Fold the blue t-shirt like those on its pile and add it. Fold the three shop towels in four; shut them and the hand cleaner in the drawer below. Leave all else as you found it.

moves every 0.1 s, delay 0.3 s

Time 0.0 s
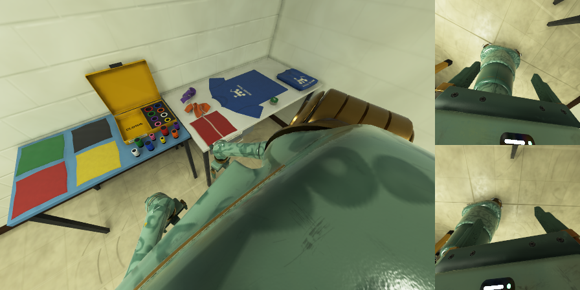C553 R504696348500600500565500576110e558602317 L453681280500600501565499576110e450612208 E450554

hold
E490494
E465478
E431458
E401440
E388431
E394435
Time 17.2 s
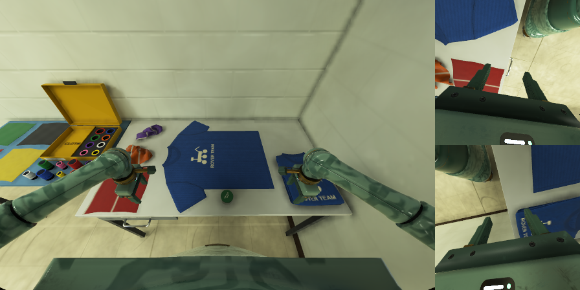C548 R577644311500600500500500600070e621583254 L422644311500600500501500400070e378582254 E500549

R500499500e505510504 Le495510504
Re505511504 Le495511504
Re505510505 L500499500e495511505
Re505510505 Le495510505
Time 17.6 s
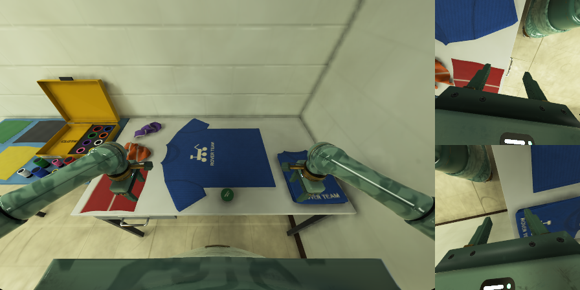C548 R577637310501600500500500600070e623579254 L422637310500600500501500400070e376578255 E500549

Re505510505 Le495510505
Re505510505 Le495510505
Re505510506 Le495510505
Re505510506 Le496510506
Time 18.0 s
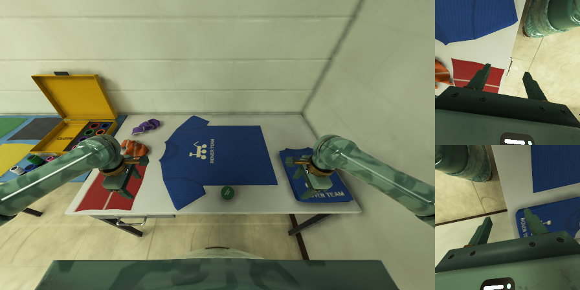C548 R577628309501600500500500600070e625575255 L422628309500600500500500400070e373574256 E500549

Re505510506 Le496510506
Re504510506 Le496510506
Re504510506 L501500500e496510506
Re504509506 Le496510506
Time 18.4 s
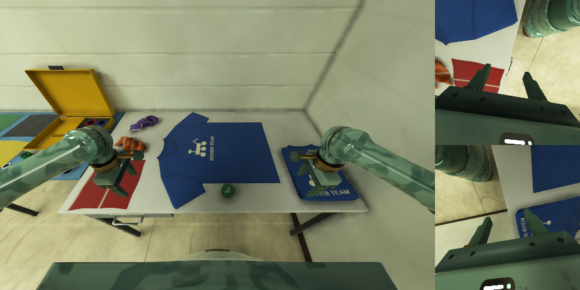C548 R578619308501600500500500600070e627570256 L422619308500600500500500400070e371569256 E500549

R500500500e504509506 Le497510506
Re503509506 Le497510505
Re503509506 Le497509505
Re503509506 Le497509506
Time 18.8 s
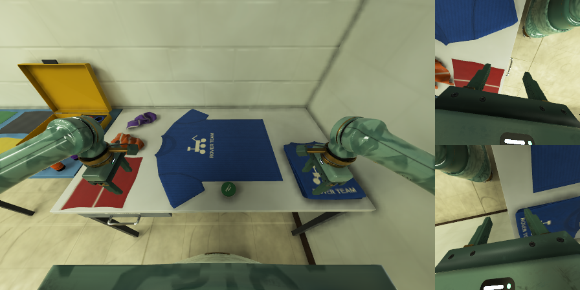C548 R577610306501600500500500600070e629565256 L423610306500600500500500400070e370564257 E500549

Re503509506 Le497509506
Re503509506 Le497509506
Re503510506 Le497510506
Re503510507 Le498510506
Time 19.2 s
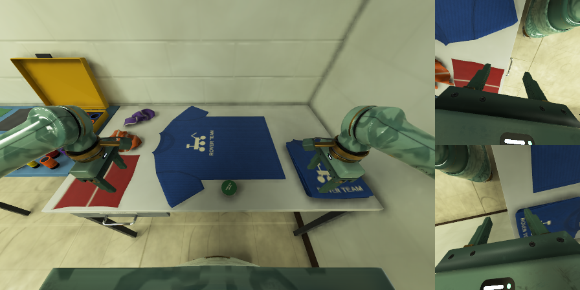C548 R577602304501600500500500600070e630561257 L422602304500600500500500400070e369560257 E500549

Re502510507 Le498510506
R501500500e502509506 Le498510506
Re502508506 Le498509506
Re502509507 Le498509506
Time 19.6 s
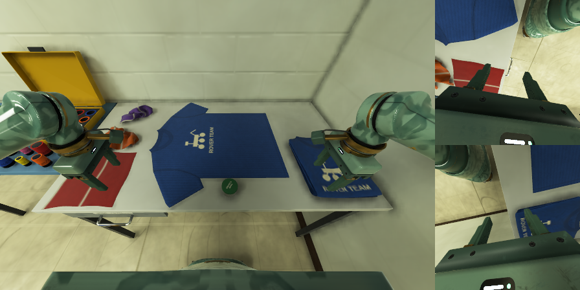C548 R577593301501600500500500600070e631556257 L422593301500600500500500400070e368555257 E500549

Re502510507 Le498510507
Re501510508 Le498511507
Re501510508 Le499511507
Re501509507 L501500500500500499500e499510507
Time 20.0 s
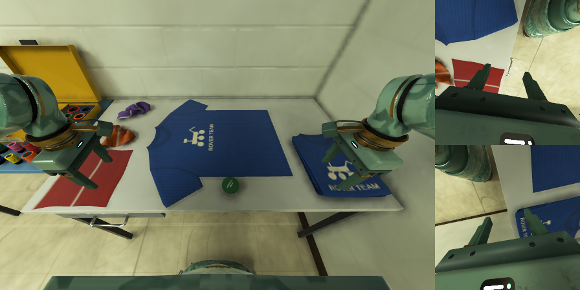C548 R578584298500600500500500600070e632551256 L422585298500600500500500400070e367550256 E500549

Re501508506 Le499508506
R500501500e500507506 Le499507505
Re500506505 Le500505505
hold
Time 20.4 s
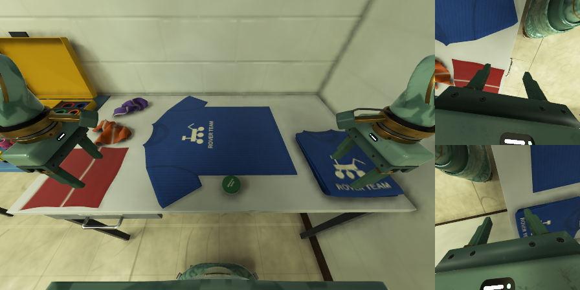C548 R578576294500600500500500600070e633546256 L422576295500600500500500400070e366546256 E500549

Re500504504 Le500505504
hold
Re500505503 Le500505504
L500500500
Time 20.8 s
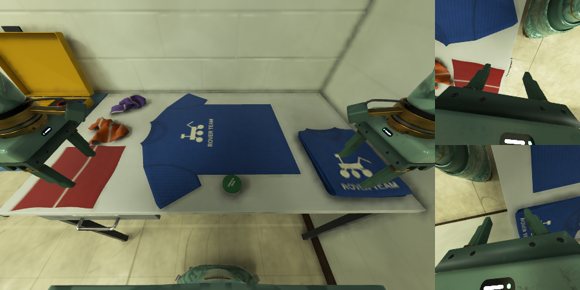C548 R578571293500600500500500600070e633543255 L422571293500600501500501400070e366543255 E500549

hold
Re500500501 Le500501502
hold
hold
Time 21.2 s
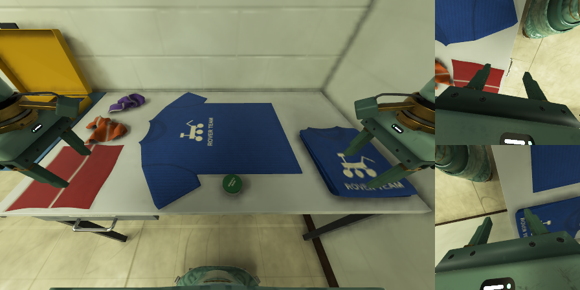C549 R578569292500600500500500600070e633542255 L422569292500600500500500400070e366542255 E500549

hold
hold
hold
R500505508 L500505508
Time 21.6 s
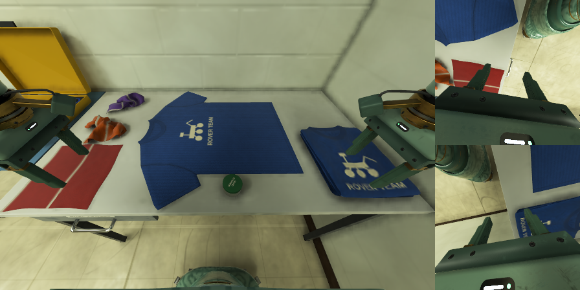C549 R578568291500600500500500600070e633541255 L422568291500600500500500400070e366541255 E500549

R500511517501500500500e497503506 L500510516501500500500e503503506
R499517527502500500500e496504509 L500516527e504504509
R499520534503500500500e494508513 L499520534503500500500e507509513
R499523537503500500500 L499523538503500500500
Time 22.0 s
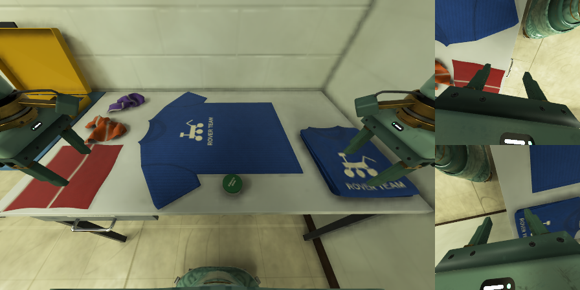C548 R578570294500600500500500600070e633542256 L422570294500600500500500400070e367542256 E500549

R499523538503500500500 L500523539503500500500
R500523539504500500500 L500523539503500501500
R500523538504500500500 L500523538504500501500
R499523538504500500500 L500523538504500500500
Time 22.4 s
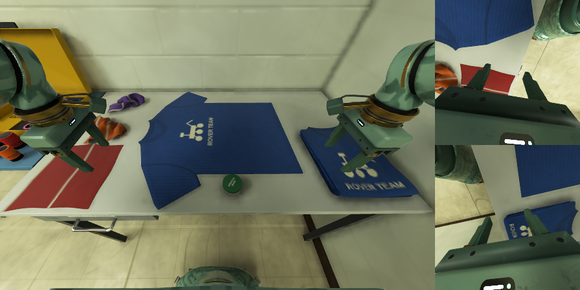C549 R577579309500600503500497600070e629547263 L422579310500600503500503400070e370548263 E500549

R499523539 L500523538504500500500
R499524537503500500500e481527516 L499524537
R499526535e480527515 L500526535e521526516
R500529531500500500500 L500529531500500500500
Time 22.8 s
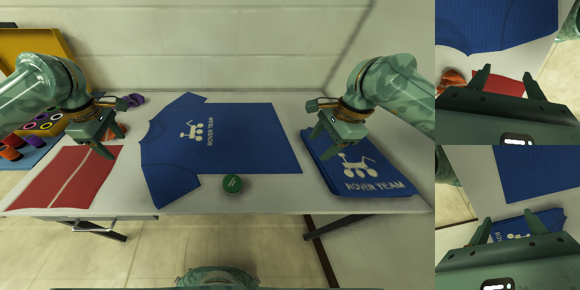C549 R577589325500600507500493600070e623555270 L423589326500600507500507400070e376556270 E500549

R500532528498500500500 L500533527498500500500
R500535526496500500500 L499535526496500501500
R499536524496500500500 L500536525496500501500
R499538520497500500500 L500538520497500500500
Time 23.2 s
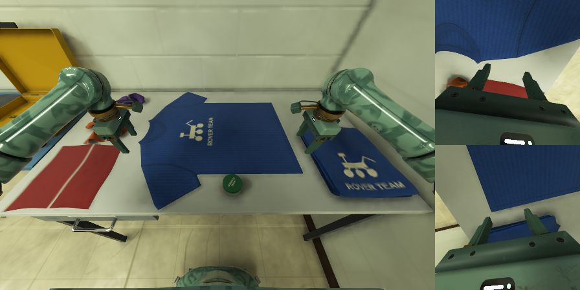C548 R577601339500600505500495600070e614565277 L423601339501600505500505400070e385566277 E500549

R500538513498500500500 L500538513498500500500
R500532507 L500532506
R500524502 L500524502
R500513500 L500513500
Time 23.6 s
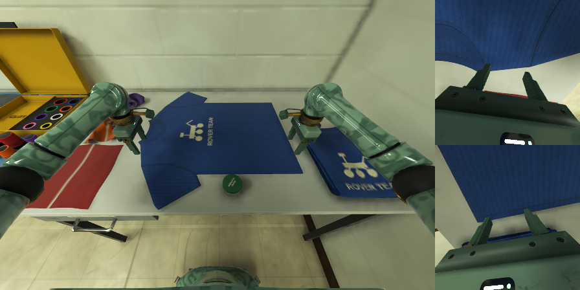C549 R577617347499600499500501600070e605573281 L422617347500600499500499400070e395573281 E500549

hold
hold
L500500499
hold
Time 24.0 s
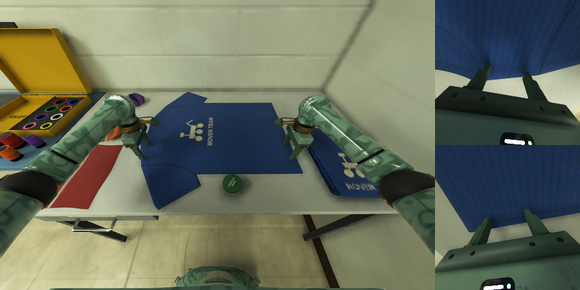C549 R577623348500600499500501600070e603576281 L423623348500600499500499400070e396576281 E500549

R500501499 L500501499
R500502499 L499502500
R500503500 L500503500
R500503500 L500502500
R500503499 L500502499
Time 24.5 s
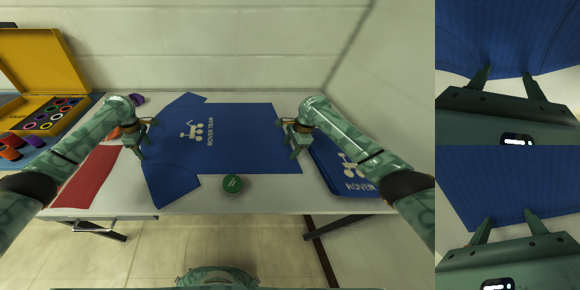C549 R577624348500600500500500600070e603576281 L423624348500600500500500400070e396577281 E500549

R500503499 L500502499
R500503499 L500503499
R500503499 L500503500
L500503500
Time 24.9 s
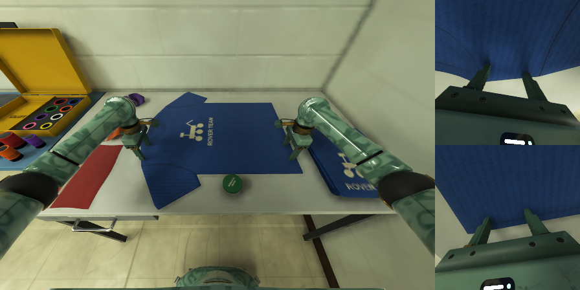C548 R577625348499600500500500600070e603577281 L423625348500600500500500400070e397577281 E500549

R500503499500500500490 L500504500500500500490
hold
L500503499
hold
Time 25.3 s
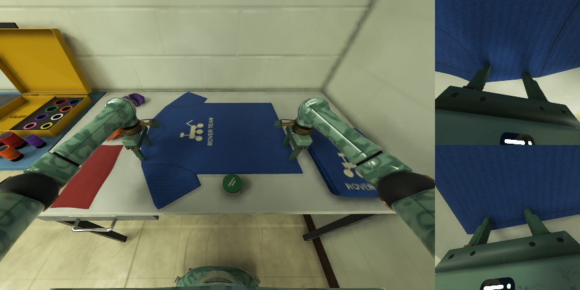C548 R577625348499600500500500600070e603577281 L423625348500600500500500400070e397578281 E500549

R500503500499500499490 L500502499499500500490
R500503500500500499490 L500503499499500500490
R500503500500500500490 L500503500499500500490
R500502499500500500490 L500503499499500500490
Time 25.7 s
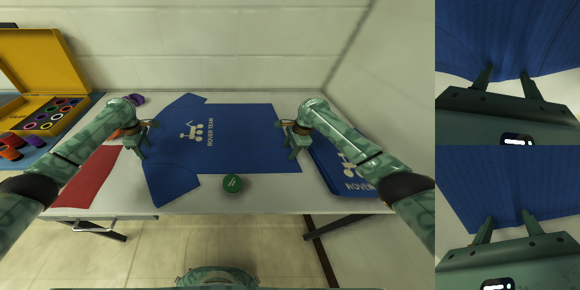C548 R577625348499600500500500600051e603577281 L423625348500600501500501400051e397578281 E500549

R500502500499500500490 L500503499499500501503
R501503500500500500503
R500503500500500500492 L500502499499500500490
R500503499500500500490 L500503499499500500490
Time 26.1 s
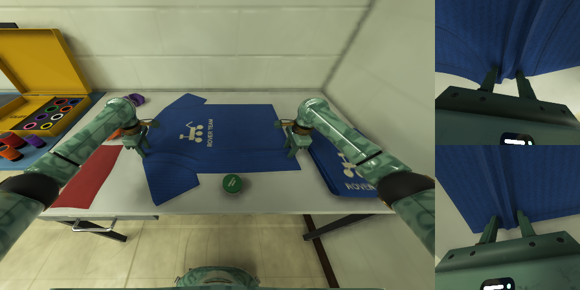C548 R577625348500600500500500600040e603577281 L423625348500600500500500400040e397577281 E500549

hold
hold
R501502499499500499490 L500503500500500500490
R501503499499500499490 L500502500500500500490
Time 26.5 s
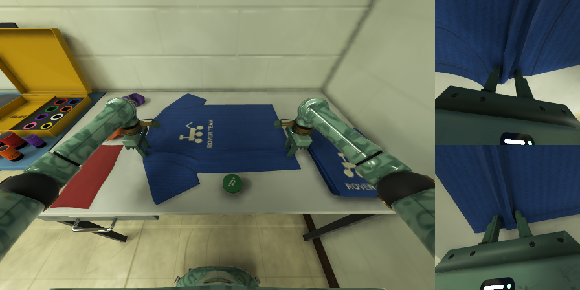C548 R577625348499600500500500600033e603577281 L423625348500600500500500400033e397577281 E500549

hold
R500503500500500500503 L500503499
R500503500500500500492 L500503499499500500491
R500503499500500500490
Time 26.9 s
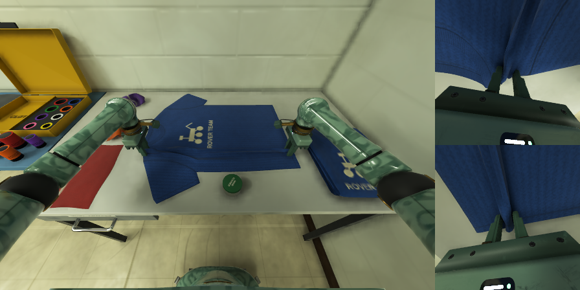C548 R577625348500600500500500600024e603577281 L423625348500600500500500400024e397577281 E500549

L500503499499500500503
hold
R501503499499500500492 L500503499500500500491
hold
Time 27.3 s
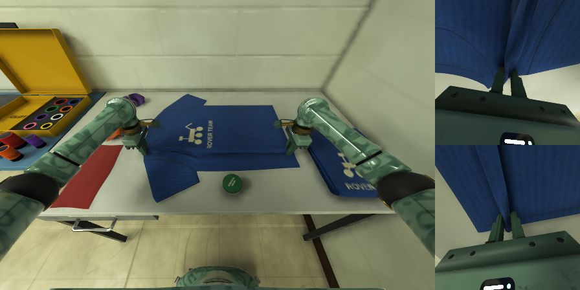C548 R577625348500600500500500600016e603577281 L423625348500600500500500400016e397577281 E500549

hold
hold
hold
hold
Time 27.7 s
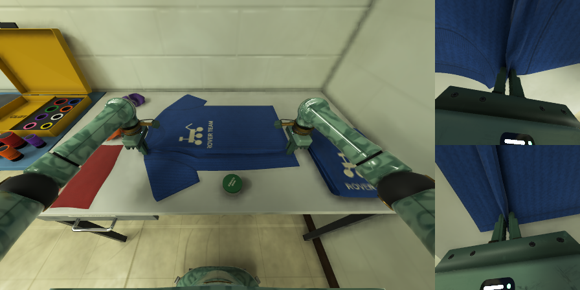C548 R577625348499600500500500600008e603577281 L423625348500600500500500400009e397578281 E500549

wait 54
R501497500 L499497500
R501491500 L499490500
R501481500500500499495 L499480500499500501495
R500474499501500499500 L500473499500500501500
R500470500505500500500 L500470500504500500500
R500470501508500500500 L500470501508500500500
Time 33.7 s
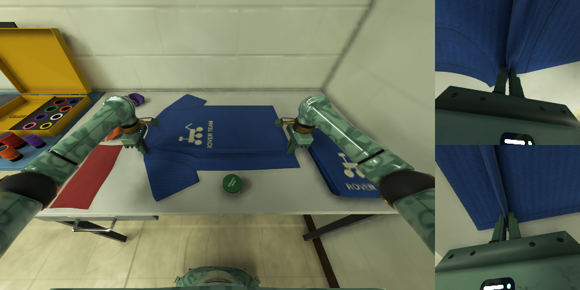C549 R577621348500600500500500600004e604575281 L422621348500600500500500400005e396575281 E500549

R501470502510500500500 L500469502510500500500
R501470502510500500500 L500470502510501500500
R500470503510500500500 L500470503510501500500
R500470503511500500500 L500470503511500500500
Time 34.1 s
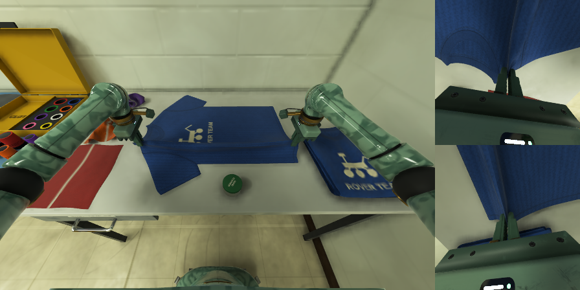C548 R577609348501600510500490600004e608570280 L422609349499600509500509400005e391571280 E500549

R500470502511500500500 L500470502511500500500
R500470502511500500500 L499470502511500500500
R501469502510500500500 L500470502510500500500e494495496
R501469503511500500500e505496496 L500469503510500500500e495496497
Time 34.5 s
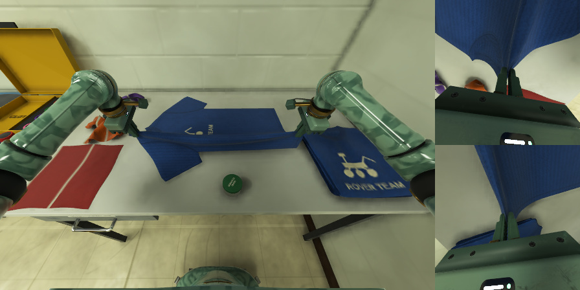C549 R577597350501597525500475597004e613567278 L422596350499597525500525403005e387567278 E500549

R501469503511500500500 L500469502511500500500
R500471502510500500500 L500470502511500500500
R500475501508500500500 L499475501508500500500
R500481501507500500500 L500482501506500500500
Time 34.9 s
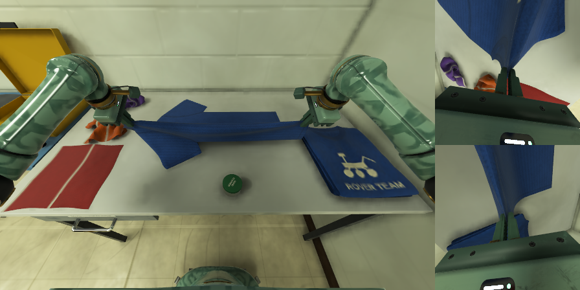C549 R578584351501592539500461592004e615565276 L422584351500592539500539408005e384565277 E500549

R500490501 L500490501
hold
hold
hold
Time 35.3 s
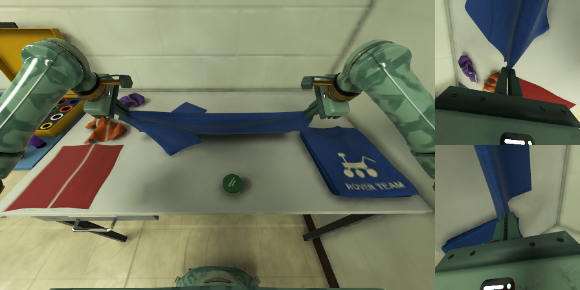C548 R578576351501588548500452588004e617562276 L422576352500588547500547412005e383563276 E500549

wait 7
R500493499503500500500 L500493499503500500500
R500485498505500500500 L500485498505500500500
R501475497508500500500 L499476497508500500500
R501469496509500501500 L499470496510500500500
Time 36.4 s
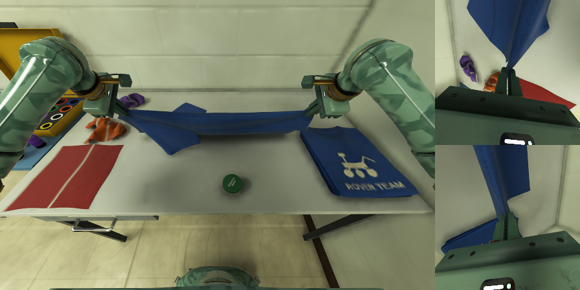C549 R577576351501588548500452588004e617562275 L422576352500588547500547412005e383563276 E500549

R501466496511500501500 L500466496511500500500
R500466497511500500500 L500465497511500500500e497494499
R500466497511500500500 L499466497510500500500
R500466497510500500500e502494500 L499468497510500500500
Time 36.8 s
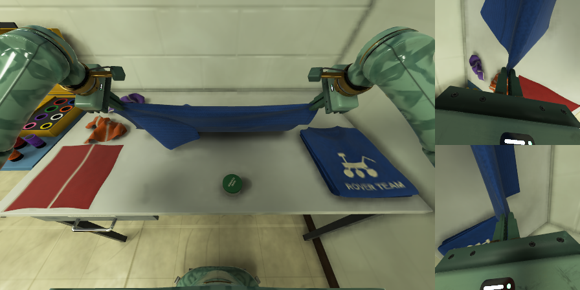C549 R578566350500582557500443582004e619559274 L422566351500582557500557418005e380560274 E500549

R500466496511500500500 L499466496511500500500
R500466495511500500500 L500466496511500500500
R501467493510500500500 L500467493510500500500
R500467491509500500500 L500467490509500500500
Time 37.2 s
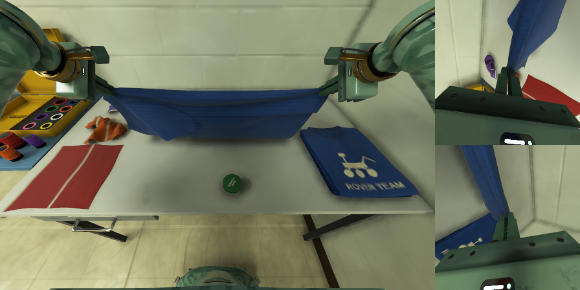C549 R578552349500572569500431572004e621556273 L422552349500572569500569428005e379557274 E500549

R500468489508500500500 L500468488508500500500
R500468487508500500500 L500468488508500500500e497490499
R501469487508500500500 L500469488508500500500e497492499
R501468487508500500500 L500469487508500500500e498488499
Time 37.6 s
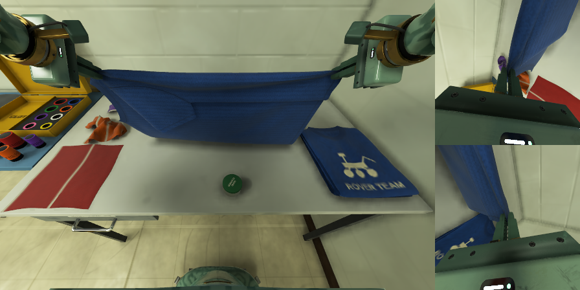C549 R578538346500562578500422562004e622551272 L422538346500562578500578438005e377552273 E500549

R500468487508500500500 L500468487508500500500e497486498
R500469488508500500500 L500468487508500500500e497489499
R500469488508500500500 L499469487508500500500
R500468487508500500500 L499469487508500500500
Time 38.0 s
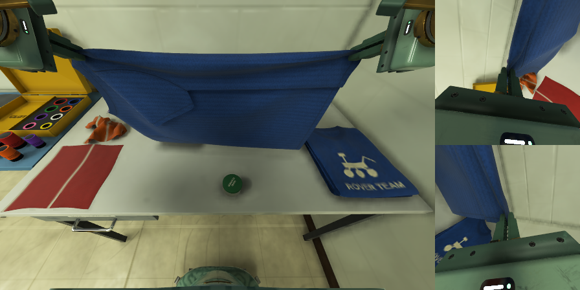C549 R578525341500553585500415553004e624546271 L422526341500553585500585447005e376547272 E500549

R500469484508500500500 L500470485507500500500
R500472481507500500500e503490497 L500471481507500500500
R501475479506500500500 L500475478506500500500
R500477476505500500500 L500477476506500500500
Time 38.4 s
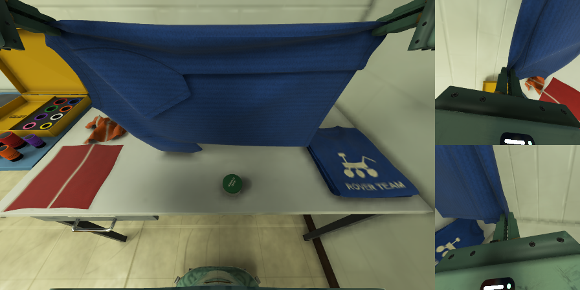C549 R578512336500544590500410544004e625540271 L422513336500544590500590456005e375541272 E500549

R500478475505500500500 L500479475505500500500
R500478474505500500500 L500478474505500500500
R500479475505500500500 L500478474505500500500
R500479475505500500500 L500478475505500500500
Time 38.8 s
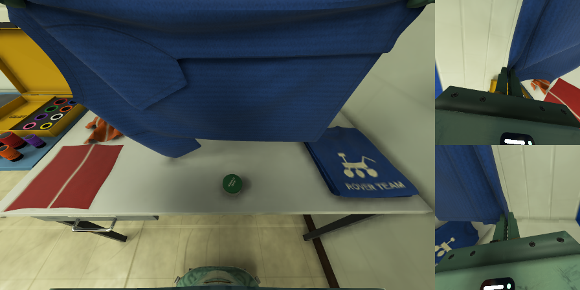C549 R578503327500536593500407536004e627535267 L422503327500536593500593464005e373535268 E500549

R500480474505500500500 L500480474505500500500
R500482473505500500500 L500483473504500500500e496487491
R501487471504500500500 L500488471503500500500
R501493469 L500493469502500500500
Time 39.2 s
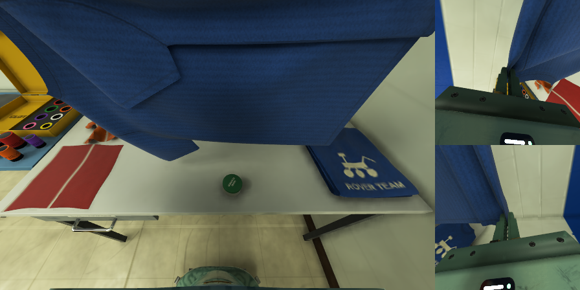C548 R577494316500529596500404529004e629528263 L422494317500529596500596471005e370529263 E500549

R501496467502500500500 L500495468502500500500
R500496467502500500500 L500495467502500500500
R500495467502500500500e504492484 L499496467502500500500
R500495469 L500496469
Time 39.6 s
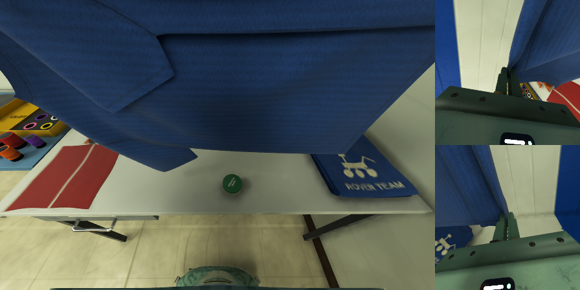C549 R578490304500525597500403525004e632524255 L422490305500525597500597475004e368524256 E500549

R500496475501500500500 L500497475501500500500
R500497482 L500497481501500500500
R500499490501500500500 L500498490
L500499497
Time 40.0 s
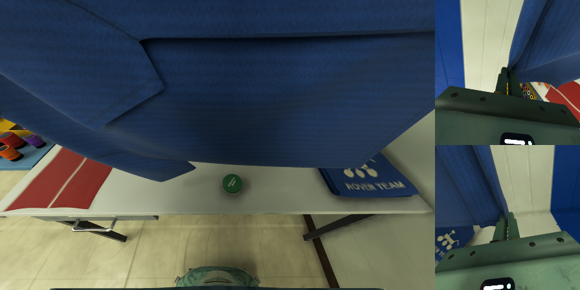C548 R578488291500522597500403522004e633521248 L422488291500522597500597478004e366521248 E500549

hold
hold
hold
hold
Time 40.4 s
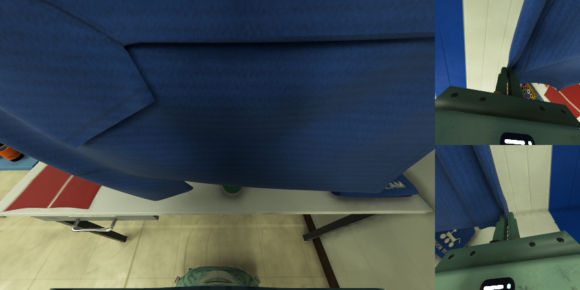C548 R578488288500521598500402521004e633520247 L422488288500522598500598478004e366520247 E500549

hold
R500499499
hold
hold
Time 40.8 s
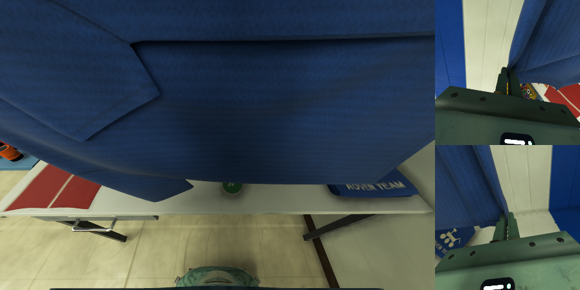C548 R578488288500521598500402521004e633520247 L422488288500522598500598478004e366520247 E500549

hold
R501499500
hold
hold
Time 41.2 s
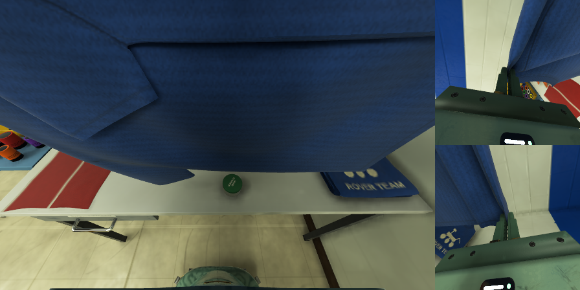C548 R577488287500521598500402521004e633520247 L422488288500522598500598478004e366520247 E500549

hold
hold
hold
hold
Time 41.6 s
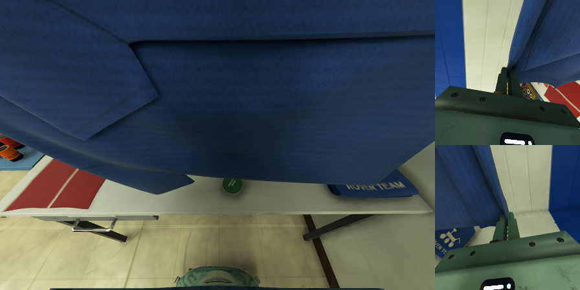C548 R578488288500522598500402522004e633520247 L422488288500522598500598478004e366520247 E500549

hold
hold
hold
hold
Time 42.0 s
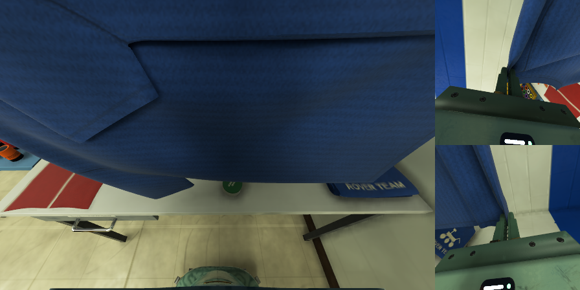C548 R578488288500521598500402521004e633520247 L422488288500522598500598478004e366520247 E500549

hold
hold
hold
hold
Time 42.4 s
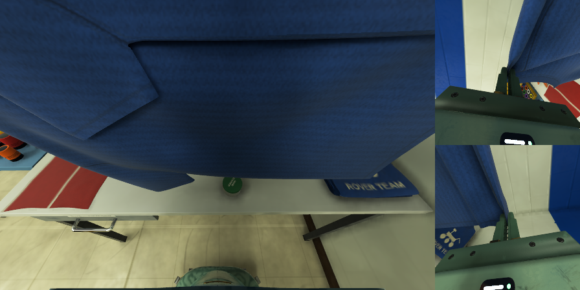C548 R578488288500521598500402521004e633520247 L422488288500522598500598478004e366520247 E500549

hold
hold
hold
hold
